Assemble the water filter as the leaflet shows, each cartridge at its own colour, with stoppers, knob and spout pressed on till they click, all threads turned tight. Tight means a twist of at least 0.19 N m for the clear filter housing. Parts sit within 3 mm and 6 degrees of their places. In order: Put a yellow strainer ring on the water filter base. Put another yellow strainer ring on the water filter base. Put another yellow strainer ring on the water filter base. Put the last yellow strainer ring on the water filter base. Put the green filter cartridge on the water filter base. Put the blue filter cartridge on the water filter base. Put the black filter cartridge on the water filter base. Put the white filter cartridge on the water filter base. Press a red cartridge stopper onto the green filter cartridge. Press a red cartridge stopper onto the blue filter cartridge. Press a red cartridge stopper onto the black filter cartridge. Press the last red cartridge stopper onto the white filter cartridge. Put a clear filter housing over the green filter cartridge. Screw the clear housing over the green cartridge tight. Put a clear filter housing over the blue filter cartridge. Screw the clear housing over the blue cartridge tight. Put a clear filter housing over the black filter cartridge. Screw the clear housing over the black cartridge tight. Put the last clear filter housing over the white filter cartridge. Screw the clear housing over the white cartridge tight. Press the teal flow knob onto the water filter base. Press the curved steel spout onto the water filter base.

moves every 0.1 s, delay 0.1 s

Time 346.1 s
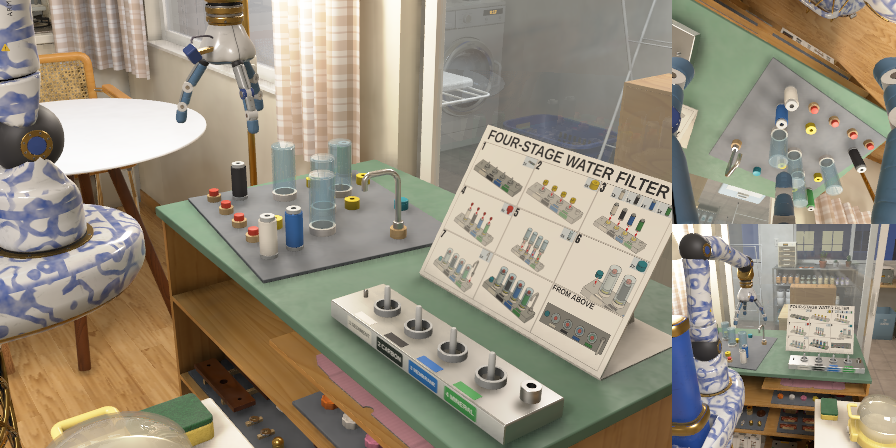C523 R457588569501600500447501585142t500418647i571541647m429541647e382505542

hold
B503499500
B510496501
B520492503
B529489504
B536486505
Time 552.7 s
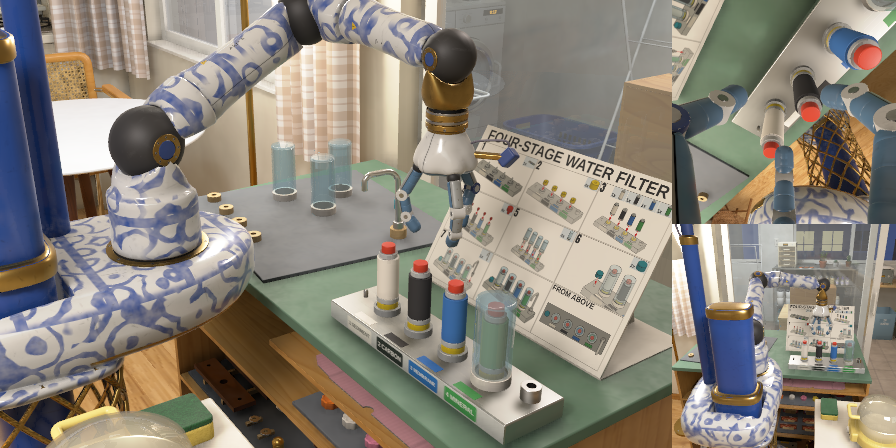C523 R538618521500600500427500432066t500459647i536521647m465521646e487550581

R485500540500482500500e470493523
R485500540500482501500e470494520
R486501540500481501500e470494518
R486501540501481501500e470495517
R486500540501481501500e470495515
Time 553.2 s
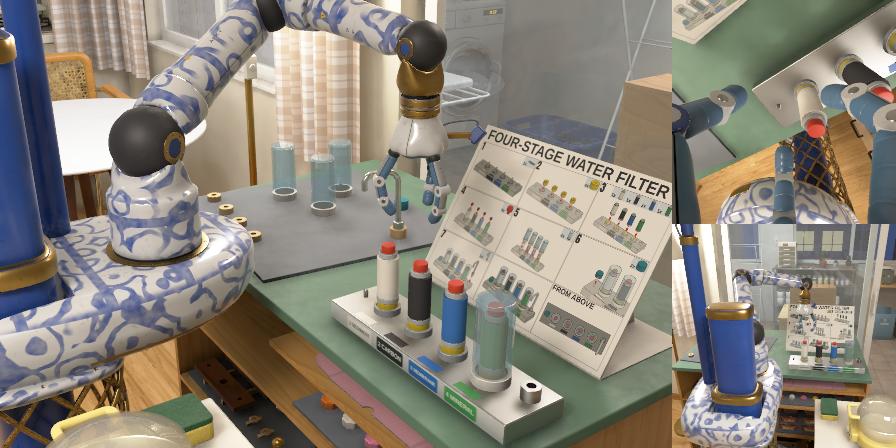C523 R531618542501600499455500411066t500459647i536521647m465521646e471546594

R486500539500481500500e470496514
R487500537500482500500e472496511
R491500523501489501500e483498506
R497500508e495499501
hold
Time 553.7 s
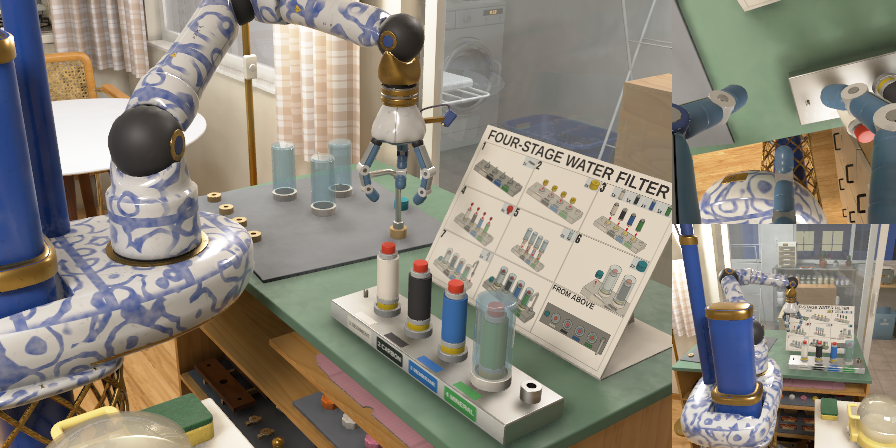C523 R525618559500600500481500402066t500459647i536521647m465521646e457545601

R501500500500500500500
R499500503500499500500
R494500516500492500500
R489500531500485500500
R486500539500482500500
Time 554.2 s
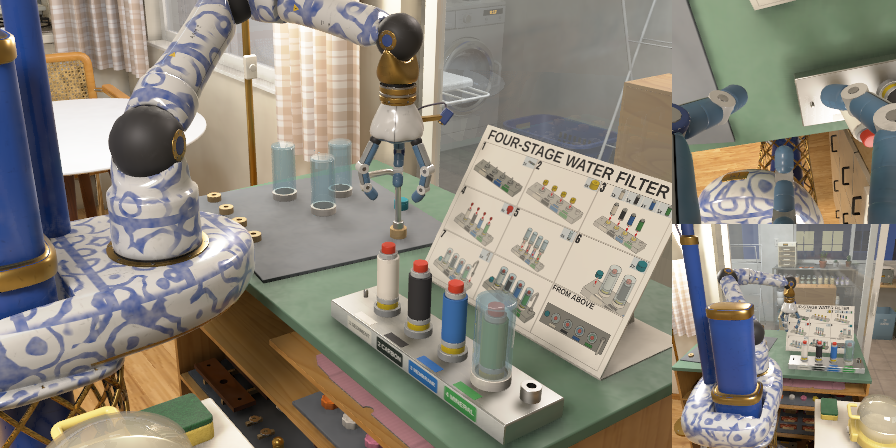C523 R524618564500600500488500401066t500459647i536521647m465521646e455544601

R486500540500481500500e472499507
R486500540500481500500e474500506
R486500540501481500500e475500505
R486501539501481500500
R486501539500481500500
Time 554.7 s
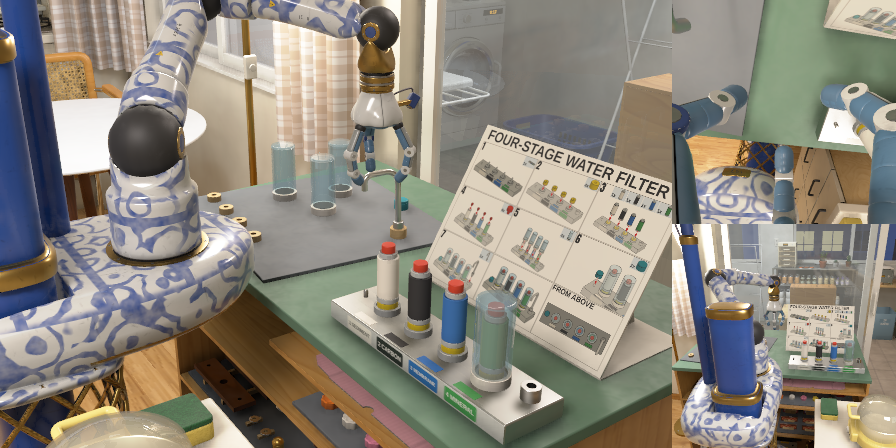C523 R517618585500600500523500403066t500459647i536521647m465521646e440543605

R486500540500481500500
R486500540501482501500
R486500539501482501500e485501501
R486500540501481500500e486503502
R486500540501481500500e487503502
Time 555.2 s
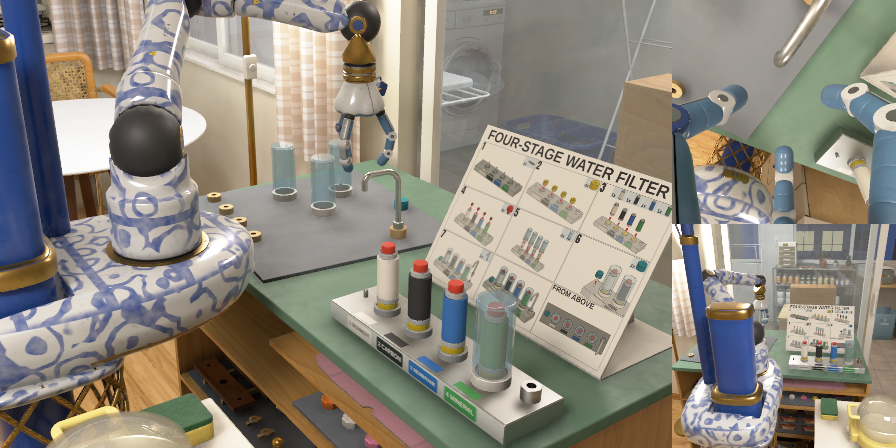C523 R510619607500600500555500416066t500459647i536521647m465521646e430543606

R486501539500481500500
R486501539500481500500
R486500540501481500500
R486500540501481500500
R486500540501481500500e497506503
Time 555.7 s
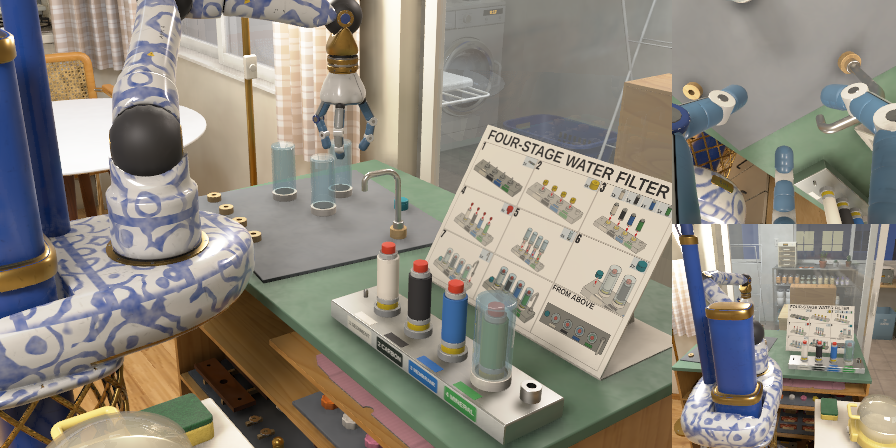C523 R503619628500600499581499441066t500459647i536521647m465521646e425545607

R486501540501482501500e499509505
R486502539501482501500
R487504538501482500500
R487506536501482500500
R490510528501485500500
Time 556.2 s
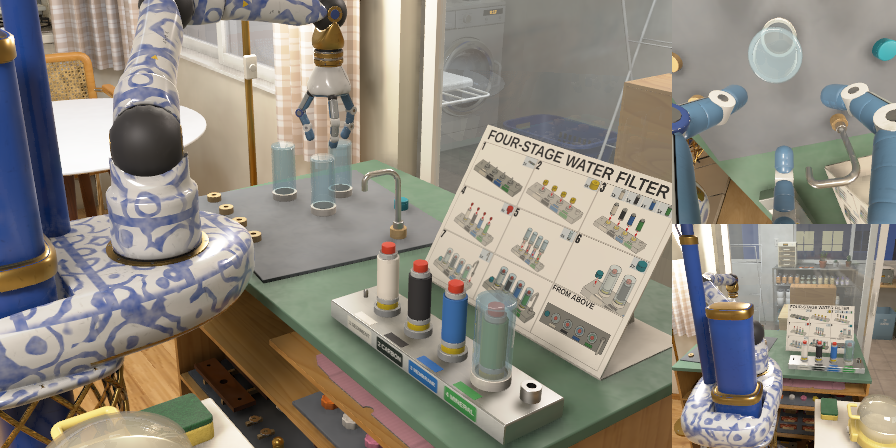C523 R496620649500600499596500471066t500459647i536521647m465521646e425549609

R494513519501488500500
R497509509
R499503503501498500500
hold
hold
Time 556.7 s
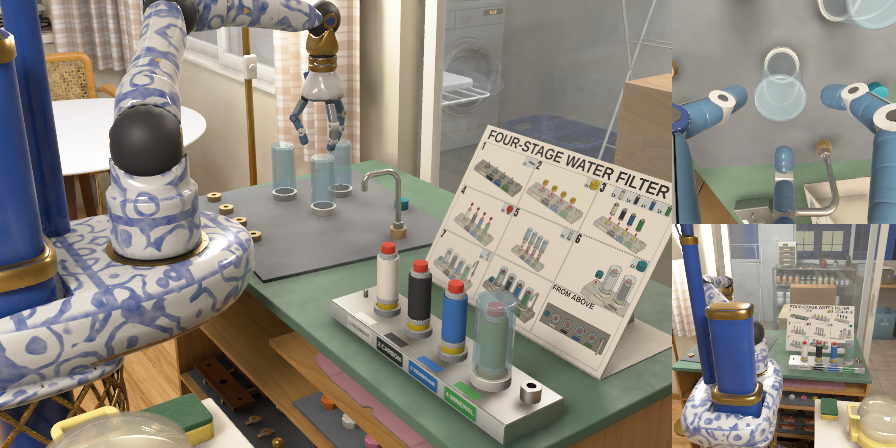C523 R493625656500600500599500485066t500459647i536521647m465521646e426552611

R499512498e497507503
R498524497e496511505
R499527498500499500500e498511505
R500521499e500508504
R500512499e500505503
